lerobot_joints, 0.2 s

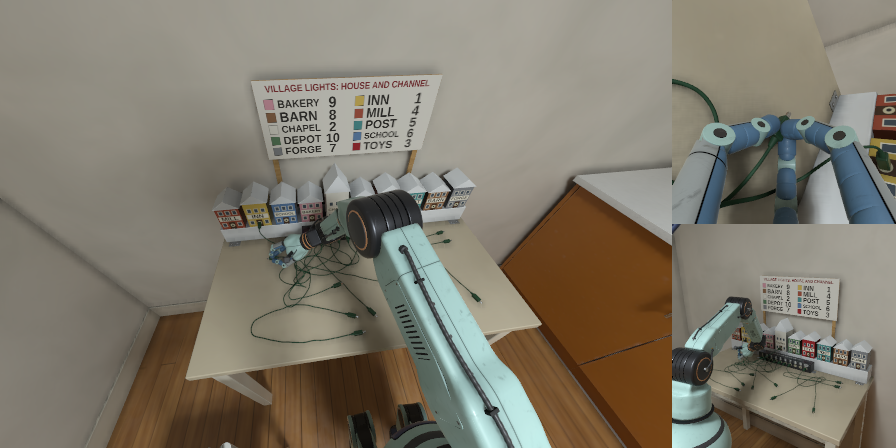R joints -14 55 80 -98 -47 101, 574 352 833, 14 81 -57, 86 19 48, 5, tips 0 -13 146, 5 3 143, -9 9 146. Torso joints 253. Base. Camera 54 198 1503, 69 -10 -71, -14 -99 0
{"j1.pos": -14.4, "j2.pos": 54.7, "j3.pos": 79.7, "j4.pos": -97.6, "j5.pos": -47.0, "j6.pos": 101.4, "grip.pos": 3, "thumb_x.pos": 0.0, "thumb_y.pos": -12.9, "thumb_z.pos": 146.1, "index_x.pos": 4.7, "index_y.pos": 2.6, "index_z.pos": 142.9, "middle_x.pos": -9.4, "middle_y.pos": 9.0, "middle_z.pos": 145.9, "t1.pos": 252.7, "forward.pos": 0.0, "left.pos": 0.0, "turn_left.pos": 0.0}

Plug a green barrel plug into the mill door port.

{"j1.pos": -14.2, "j2.pos": 52.7, "j3.pos": 80.6, "j4.pos": -98.7, "j5.pos": -47.3, "j6.pos": 102.7, "grip.pos": 0, "thumb_x.pos": 0.0, "thumb_y.pos": -9.7, "thumb_z.pos": 144.9, "index_x.pos": 8.4, "index_y.pos": 4.4, "index_z.pos": 144.6, "middle_x.pos": -7.3, "middle_y.pos": 4.0, "middle_z.pos": 143.9, "t1.pos": 252.8, "forward.pos": 0.0, "left.pos": 0.0, "turn_left.pos": 0.0}
